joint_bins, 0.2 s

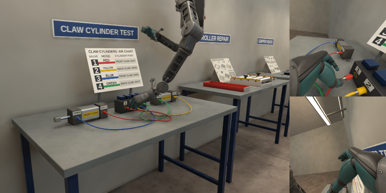R joints -1 15 -34 126 80 -49 -12, 300 118 520, -34 85 -41, 60 53 60, 96, tips 15 -12 123, 21 106 124, 4 106 125, -13 107 122. L joints -27 49 -21 61 61 24 61, 295 570 64, 58 -38 -73, -54 -84 1, 16, tips 15 -25 124, 15 -69 125, 7 -43 74, -10 -40 66. Torso joints 663. Base. Camera -112 1824 413, 25 -94 -21, -97 -26 1

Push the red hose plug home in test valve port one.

128 128 128 128 128 128 128 255 128 128 128 128 128 128 128 128 128 128 128 128 135 120 127 122 127 130 128 44 128 128 128 128 128 128 128 128 128 128 128 128 128 128 128 128
